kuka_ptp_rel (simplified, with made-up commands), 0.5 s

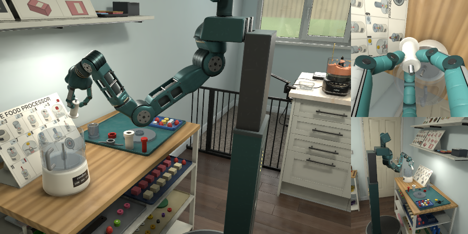R joints -45 51 98 -57 -102 -150, 543 265 314, 36 -13 -92, -85 36 -39, 20, tips 0 -17 152, 17 10 152, -16 10 152. Torso joints 645. Base. Camera -258 1192 699, 35 -87 -35, -93 -38 2

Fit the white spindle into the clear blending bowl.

PTP_REL {A1 0.37, A2 10.69, A3 -26.23, A4 23.27, A5 -0.53, A6 5.61}
GRIP(24.1)
SET_thumb({thumb_x 0.0, thumb_y 2.0, thumb_z -2.0})
SET_index({index_x -3.1, index_y -2.1, index_z -4.1})
SET_middle({middle_x 2.0, middle_y -1.0, middle_z -3.5})
